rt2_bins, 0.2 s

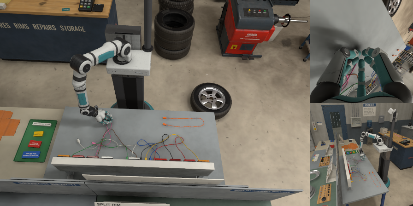R 393 -97 871, -11 61 -79, 46 73 50, 16, tips 0 -16 146, 15 -5 147, 9 13 146, -9 13 146, -15 -2 146. Base. Camera 1194 247 2393, -55 1 -84, -4 100 4

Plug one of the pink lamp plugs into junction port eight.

0 109 129 128 128 128 128 228 128 128 128 128 128 128 128 128 128 128 128 128 128 127 129 128 128 128
